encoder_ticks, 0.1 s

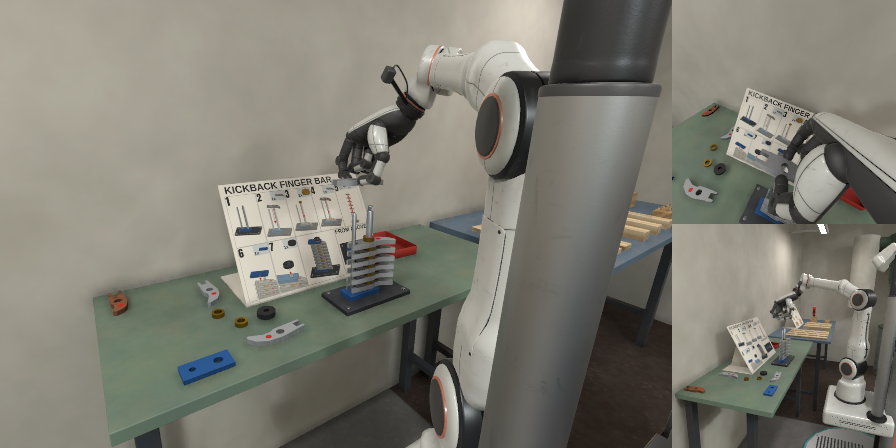R joints 34 -9 92 7 93 -59, 504 -105 285, -5 34 -94, 100 4 -4, 15, tips 24 41 154, 25 90 156, 9 64 89, -15 61 80, -31 60 72. Torso joints 275. Base. Camera -156 380 451, 79 -53 -30, -55 -84 2
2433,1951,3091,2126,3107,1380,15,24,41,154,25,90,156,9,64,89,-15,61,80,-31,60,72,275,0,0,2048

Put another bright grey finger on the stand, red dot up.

2481,1989,3062,2117,3128,1332,0,25,57,148,27,74,148,9,64,90,-15,61,80,-31,60,72,275,0,0,2048
